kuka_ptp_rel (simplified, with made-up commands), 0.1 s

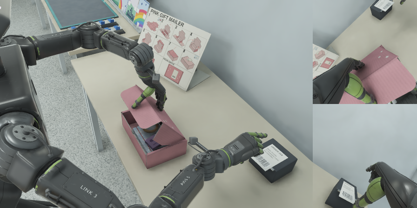R joints 58 51 -74 82 -30 -26 106, 697 -304 978, 73 4 -68, 68 5 73, 70, tips 15 -12 123, 15 103 124, 6 43 75, -10 40 68, -21 38 61. L joints 82 19 -79 94 71 -95 73, 462 16 991, -43 -1 -90, -90 -1 43, 96, tips 15 13 123, 21 -106 124, 4 -106 125, -13 -107 122, -28 -104 102. Torso joints 456. Base. Camera 147 -746 1733, 31 68 -66, 91 -42 -1

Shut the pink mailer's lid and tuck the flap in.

R: GRIP(70.6)
R: SET_little({little_x -0.2, little_y 0.9, little_z -0.5})
L: SET_middle({middle_x 1.5, middle_y 0.1, middle_z -0.7})
